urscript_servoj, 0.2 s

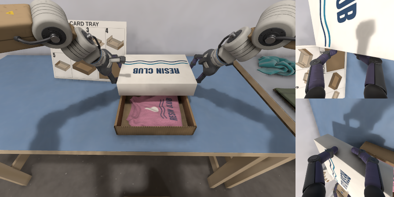R joints 116 33 -110 90 -49 -5 -36, 598 -191 925, 60 25 -76, -79 0 -62, 35, tips 0 -26 145, 0 25 146. L joints 114 23 -106 87 -53 -9 150, 598 128 926, 60 -26 -75, -78 0 -63, 40, tips 0 28 146, 0 -28 146. Torso joints 375. Base. Head 0 45. Camera 114 3 1246, 71 0 -71, 0 -100 0
servoj([2.0308, 0.5701, -1.9286, 1.5697, -0.8488, -0.0801, -0.6219]) # right
rq_move(185) # right
set_thumb([0.000, -0.026, 0.145]) # right
set_index([0.000, 0.025, 0.146]) # right
servoj([1.9873, 0.3970, -1.8472, 1.5128, -0.9174, -0.1531, 2.6161]) # left
rq_move(175) # left
set_thumb([0.000, 0.028, 0.146]) # left
set_index([0.000, -0.028, 0.146]) # left
set_torso([0.375])
set_base([0.000, 0.000, 0.0000])
set_head([0.0026, 0.7856])

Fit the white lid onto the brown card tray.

servoj([2.0274, 0.5676, -1.9290, 1.5623, -0.8417, -0.0736, -0.6313]) # right
rq_move(181) # right
set_thumb([0.000, -0.027, 0.145]) # right
set_index([0.000, 0.026, 0.147]) # right
servoj([1.9850, 0.3889, -1.8466, 1.5031, -0.9141, -0.1490, 2.6147]) # left
rq_move(177) # left
set_thumb([0.000, 0.027, 0.146]) # left
set_base([-0.007, 0.006, -0.0027])
